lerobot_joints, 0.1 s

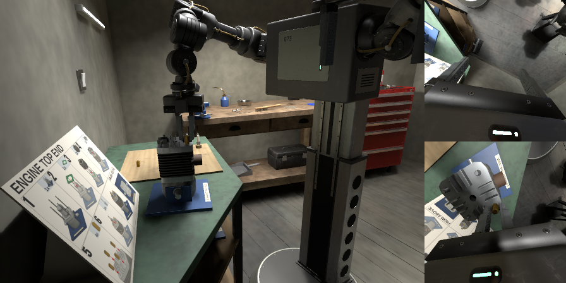R joints 107 3 -115 84 -68 19 118, 554 -51 225, 0 0 -100, -80 60 0, 21. L joints -31 140 36 101 -74 39 136, 485 407 427, 0 0 -100, 0 100 0, 110. Torso joints 852. Base. Camera 848 605 425, -48 -83 -30, -86 51 -4
{"right_j1.pos": 107.2, "right_j2.pos": 2.8, "right_j3.pos": -114.7, "right_j4.pos": 83.8, "right_j5.pos": -68.1, "right_j6.pos": 19.4, "right_j7.pos": 117.7, "right_grip.pos": 19, "left_j1.pos": -30.9, "left_j2.pos": 140.4, "left_j3.pos": 36.3, "left_j4.pos": 100.7, "left_j5.pos": -74.2, "left_j6.pos": 39.2, "left_j7.pos": 135.5, "left_grip.pos": 100, "t1.pos": 852.4, "forward.pos": 0.0, "left.pos": 0.0, "turn_left.pos": 0.0}

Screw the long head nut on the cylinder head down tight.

{"right_j1.pos": 109.6, "right_j2.pos": 1.8, "right_j3.pos": -119.4, "right_j4.pos": 84.7, "right_j5.pos": -63.0, "right_j6.pos": 22.0, "right_j7.pos": 92.0, "right_grip.pos": 20, "left_j1.pos": -31.0, "left_j2.pos": 140.4, "left_j3.pos": 36.3, "left_j4.pos": 100.7, "left_j5.pos": -74.1, "left_j6.pos": 39.1, "left_j7.pos": 135.6, "left_grip.pos": 100, "t1.pos": 853.2, "forward.pos": 0.0, "left.pos": 0.0, "turn_left.pos": 0.0}
